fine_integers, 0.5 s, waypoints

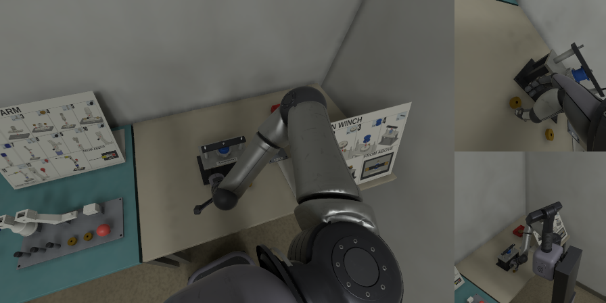R 383 -102 48, 0 0 -100, 99 -15 0, 37, tips 12 15 104, 20 64 105, 5 64 105, -8 34 56. Base. Head -24 57. Camera 114 -30 743, 49 -22 -84, -41 -91 0
38332,-10234,4800,-23814,-20479,-6,3702,1245,1466,10410,1970,6419,10515,508,6437,10532,-828,3374,5551,0,0,0,-4189,10017

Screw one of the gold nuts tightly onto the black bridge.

38473,-10269,1424,-23801,-20494,-10,3695,1255,1452,10411,1966,6356,10509,504,6443,10529,-827,3385,5497,-4,-8,0,-4186,9993
